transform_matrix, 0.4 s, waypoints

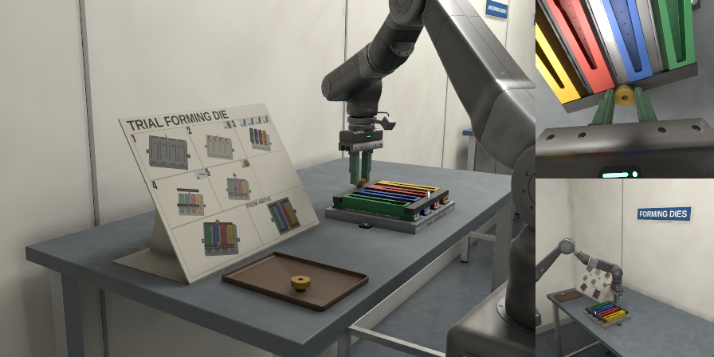R 615 -373 76, 0 0 -100, 15 99 0, 29. Base. Camera -97 771 358, 65 -73 -21, -75 -66 0
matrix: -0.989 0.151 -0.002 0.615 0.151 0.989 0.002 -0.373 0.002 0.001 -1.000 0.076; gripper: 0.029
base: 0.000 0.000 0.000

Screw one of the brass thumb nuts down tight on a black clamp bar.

matrix: -0.963 0.270 -0.003 0.616 0.270 0.963 0.003 -0.374 0.003 0.002 -1.000 0.078; gripper: 0.044
